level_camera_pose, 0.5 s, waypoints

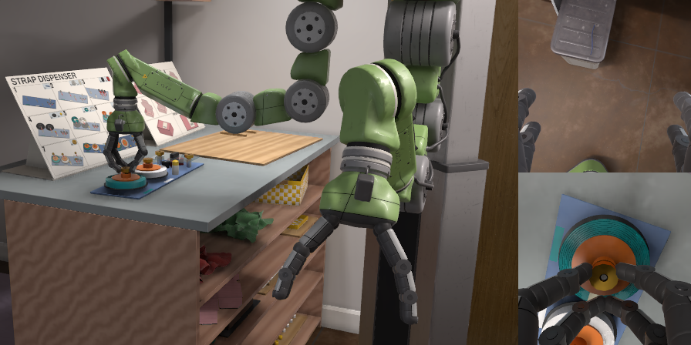R -334 385 1566, -1 100 0, -100 -1 -2, 18, tips 19 -17 144, 18 17 145, -18 5 146, -18 -5 146. L 108 317 665, -15 91 -39, -98 -8 20, 126, tips 18 74 147, 18 -74 147, -18 -74 147, -18 74 147. Base. Camera 449, 1 24 97, 100 -3 0
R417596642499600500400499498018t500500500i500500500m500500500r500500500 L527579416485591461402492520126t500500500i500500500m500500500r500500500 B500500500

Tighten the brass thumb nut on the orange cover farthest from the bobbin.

R417596643499600500400499498027t500494500i500506500m500506500r500494500 L527579416484591461402492520126
